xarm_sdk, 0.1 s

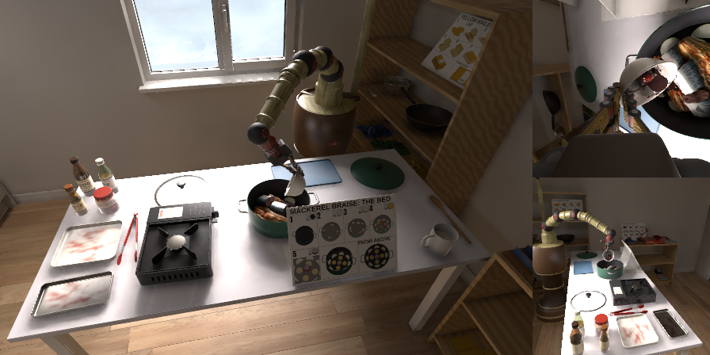R 642 -349 233, -6 61 -79, 10 -78 -61, 4. Base. Camera 1599 -663 1022, -76 14 -63, 19 98 -1
arm.set_servo_cartesian([641.5, -349.2, 232.8, -142.1, -1.0, 6.7])
arm.set_gripper_position(24)
base.move(0.0, 0.0, 0.0)

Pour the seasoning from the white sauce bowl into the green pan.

arm.set_servo_cartesian([640.6, -350.4, 234.7, -141.4, -1.5, 6.8])
arm.set_gripper_position(0)
